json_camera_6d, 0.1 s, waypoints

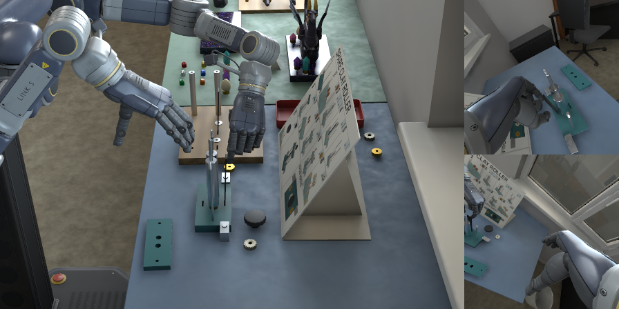R -135 -26 1313, 3 83 56, 100 -1 -3, 96, tips 15 -12 123, 21 106 124, 4 106 125, -13 107 122, -28 104 102. L -3 -4 1699, -23 82 52, 1 -54 84, 15, tips 15 -26 124, 15 -68 125, 7 -43 74, -10 -40 66, -21 -39 59. Base. Camera 1100, -3 -83 -56
{"right": {"position": [-0.135, -0.026, 1.313], "rotation": [0.013, -0.565, 0.825, 1.000, -0.014, -0.026], "gripper": 0.096, "thumb": [0.015, -0.012, 0.123], "index": [0.021, 0.106, 0.124], "middle": [0.004, 0.106, 0.125], "ring": [-0.013, 0.107, 0.122], "little": [-0.028, 0.104, 0.102]}, "left": {"position": [-0.003, -0.004, 1.699], "rotation": [-0.973, -0.202, -0.116, 0.011, -0.537, 0.843], "gripper": 0.015, "thumb": [0.015, -0.026, 0.124], "index": [0.015, -0.068, 0.125], "middle": [0.007, -0.043, 0.074], "ring": [-0.010, -0.040, 0.066], "little": [-0.021, -0.039, 0.059]}, "base": [0.000, 0.000, 0.000]}

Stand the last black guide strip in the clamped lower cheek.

{"right": {"position": [-0.135, -0.026, 1.313], "rotation": [0.014, -0.564, 0.826, 1.000, -0.015, -0.027], "gripper": 0.096, "thumb": [0.015, -0.012, 0.123], "index": [0.021, 0.106, 0.124], "middle": [0.004, 0.106, 0.125], "ring": [-0.013, 0.107, 0.122], "little": [-0.028, 0.104, 0.102]}, "left": {"position": [-0.003, -0.004, 1.699], "rotation": [-0.971, -0.205, -0.122, 0.010, -0.549, 0.836], "gripper": 0.014, "thumb": [0.015, -0.026, 0.124], "index": [0.015, -0.068, 0.125], "middle": [0.007, -0.043, 0.074], "ring": [-0.010, -0.040, 0.065], "little": [-0.022, -0.039, 0.059]}, "base": [0.000, 0.000, 0.000]}
